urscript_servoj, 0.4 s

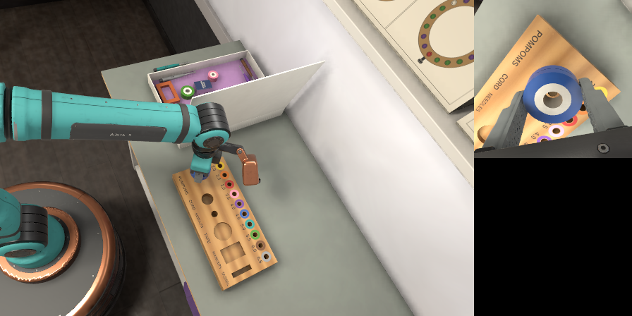R joints 26 -5 112 0 73 23, 541 -238 893, 0 0 -100, 76 65 0, 57. Camera 230 -516 1743, 43 25 -87, 74 -64 18
servoj([0.4591, -0.0829, 1.9523, -0.0011, 1.2684, 0.4082])
rq_move(124)

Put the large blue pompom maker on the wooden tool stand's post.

servoj([0.4593, -0.0680, 2.0051, 0.0001, 1.2001, 0.4079])
rq_move(146)
